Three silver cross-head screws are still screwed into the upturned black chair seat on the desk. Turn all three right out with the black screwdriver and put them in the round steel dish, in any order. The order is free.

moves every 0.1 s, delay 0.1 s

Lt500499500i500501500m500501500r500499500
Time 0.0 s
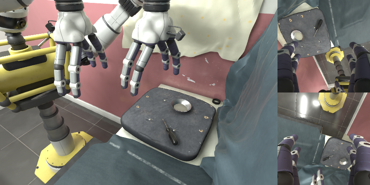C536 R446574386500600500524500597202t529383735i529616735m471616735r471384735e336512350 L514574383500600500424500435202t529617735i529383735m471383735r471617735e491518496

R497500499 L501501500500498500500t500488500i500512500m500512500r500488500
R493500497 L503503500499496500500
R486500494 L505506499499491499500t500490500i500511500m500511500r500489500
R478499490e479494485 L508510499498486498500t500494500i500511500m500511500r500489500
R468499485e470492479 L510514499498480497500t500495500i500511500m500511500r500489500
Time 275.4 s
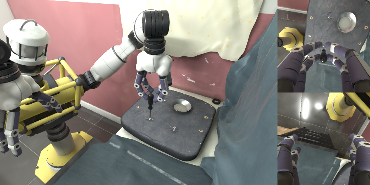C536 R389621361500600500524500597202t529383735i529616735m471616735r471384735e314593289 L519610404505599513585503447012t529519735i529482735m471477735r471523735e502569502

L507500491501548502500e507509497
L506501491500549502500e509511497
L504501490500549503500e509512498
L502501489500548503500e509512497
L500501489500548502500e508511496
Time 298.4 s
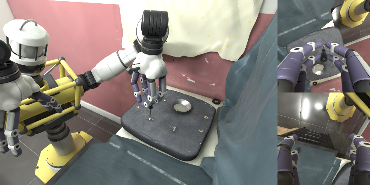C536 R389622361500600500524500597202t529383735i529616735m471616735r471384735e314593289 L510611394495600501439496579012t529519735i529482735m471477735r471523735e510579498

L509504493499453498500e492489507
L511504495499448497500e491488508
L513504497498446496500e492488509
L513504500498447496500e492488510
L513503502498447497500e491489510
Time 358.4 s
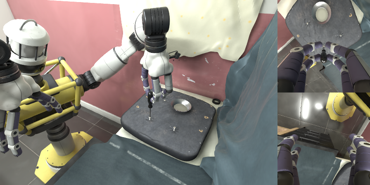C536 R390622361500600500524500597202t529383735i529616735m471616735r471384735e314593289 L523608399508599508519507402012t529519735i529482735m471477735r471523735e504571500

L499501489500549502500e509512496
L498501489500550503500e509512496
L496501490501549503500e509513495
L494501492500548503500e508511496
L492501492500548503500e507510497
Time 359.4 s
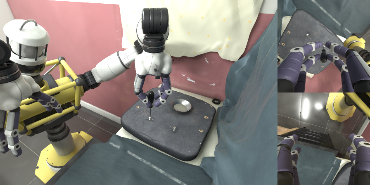C536 R390622361500600500524500597202t529383735i529616735m471616735r471384735e314593289 L516609391501600498400501502012t529519735i529482735m471477735r471523735e511580496

L490500504500547503500e498496503
L491500505501547504500e496494503
L493500505501540503500e496494502
L495501504500530502500e497495502
L499503502500509501500e497495503
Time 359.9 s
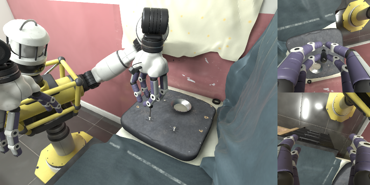C536 R389622361500600500524500597202t529383735i529616735m471616735r471384735e314593289 L510609393495600501435496576012t529519735i529482735m471477735r471523735e510579497

L502504498500485500500
L506504495500465498500e494492505
L509504494500453497500e491488507
L511504495499448497500e492488507
L512504497498447497500e492488509
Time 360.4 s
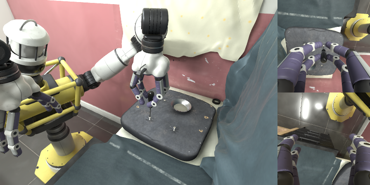C536 R389622361500600500524500597202t529383735i529616735m471616735r471384735e314593289 L513609392499600500407499537012t529519735i529482735m471477735r471523735e506574499

L512504499498448497500e491488509
L512504501498448496500e490488509
L512503503498448496500e489487509
L512503506498448496500e488487509
L510503508498448496500e488487508
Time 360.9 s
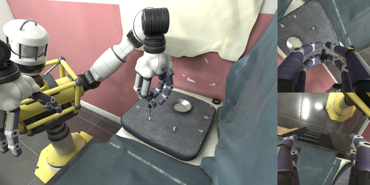C536 R389622361500600500524500597202t529383735i529616735m471616735r471384735e314593289 L519609392505600501417505444012t529519735i529482735m471477735r471523735e500566501

L508503509499448495500e487486507
L506503510499449495500e485485506
L504503511499448495500e484485506
L502503512499448495500e483485505
L500503512499449495500e482484503
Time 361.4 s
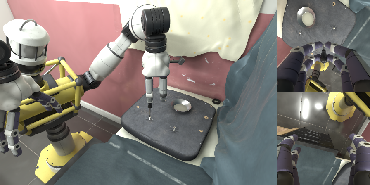C536 R389622361500600500524500597202t529383735i529616735m471616735r471384735e314593289 L522608399509599508511507401012t529519735i529482735m471477735r471523735e490556503

L497503511500449496500e481484501
L495503510500448496500e480484499
L493503509500448495500e478484498
L492503508501448495500e477484497
L491503505501449496500e478485495
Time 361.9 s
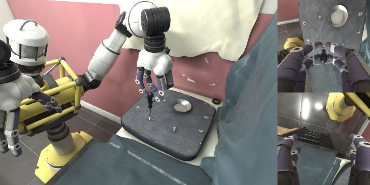C536 R389622361500600500524500597202t529383735i529616735m471616735r471384735e314593289 L519608404505599513583503444012t529519735i529482735m471477735r471523735e481549503

L490504503500451497500e486490496
L490504501500452496500e494497498
L491504500501452497500e500500498
L490504498501452497500e502501498
L491504496501453497500e502501498
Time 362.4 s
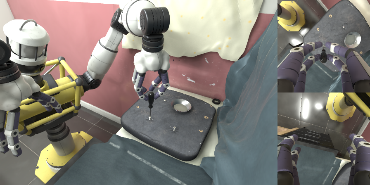C536 R389622361500600500524500597202t529383735i529616735m471616735r471384735e314593289 L513608404499599514595497531012t529519735i529482735m471477735r471523735e475545502

L492504494500452498500e502502498
L494504492500452498500e502502498
L495504492500453498500e502502498
L496504491500457498500e508505500
L498504493500466499500e518511502
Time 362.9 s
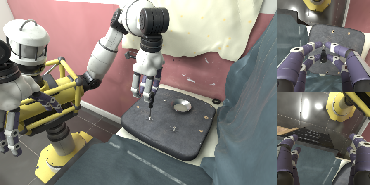C536 R389621361500600500524500597202t529383735i529616735m471616735r471384735e314593289 L509608400495599509529493595012t529519735i529482735m471477735r471523735e475545502

L500504495500477500500e518512502
Le511508501
hold
hold
L501502503501511502500e521516501
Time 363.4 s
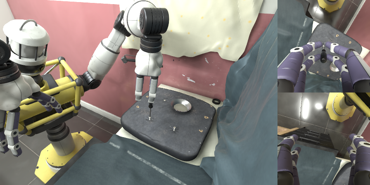C536 R389621361500600500524500597202t529383735i529616735m471616735r471384735e314593289 L509608399494600507510494599012t529519735i529482735m471477735r471523735e479548503

L502500505501524503500e537529501
L506500508501536503500e534528499
L505499510501546504500e524521498
L506499509502549504500e518516496
L509500508502550504500e516515495
